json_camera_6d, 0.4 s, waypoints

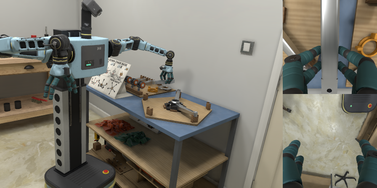R -358 -6 1074, -8 95 31, 57 -21 79, 112, tips 19 -66 131, 19 66 131, -19 66 131, -19 -66 131. L 199 -101 1961, -14 96 26, -64 -28 72, 24, tips 19 20 130, 19 -21 131, -19 -21 131, -19 21 131. Base. Camera 1398, 7 -95 -31
{"right": {"position": [-0.358, -0.006, 1.074], "rotation": [-0.818, -0.236, 0.524, 0.570, -0.213, 0.793], "gripper": 0.112, "thumb": [0.019, -0.066, 0.131], "index": [0.019, 0.066, 0.131], "middle": [-0.019, 0.066, 0.131], "ring": [-0.019, -0.066, 0.131]}, "left": {"position": [0.199, -0.101, 1.961], "rotation": [-0.759, 0.063, -0.648, -0.636, -0.285, 0.717], "gripper": 0.024, "thumb": [0.019, 0.020, 0.130], "index": [0.019, -0.021, 0.131], "middle": [-0.019, -0.021, 0.131], "ring": [-0.019, 0.021, 0.131]}, "base": [0.000, 0.000, 0.000]}

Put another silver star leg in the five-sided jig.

{"right": {"position": [-0.358, -0.006, 1.074], "rotation": [-0.818, -0.236, 0.524, 0.570, -0.214, 0.793], "gripper": 0.112, "thumb": [0.019, -0.066, 0.131], "index": [0.019, 0.066, 0.131], "middle": [-0.019, 0.066, 0.131], "ring": [-0.019, -0.066, 0.131]}, "left": {"position": [0.280, -0.028, 1.818], "rotation": [-0.745, 0.012, -0.667, -0.643, -0.276, 0.714], "gripper": 0.010, "thumb": [0.019, 0.002, 0.123], "index": [0.019, 0.010, 0.115], "middle": [-0.019, 0.011, 0.114], "ring": [-0.019, -0.010, 0.115]}, "base": [0.000, 0.000, 0.000]}
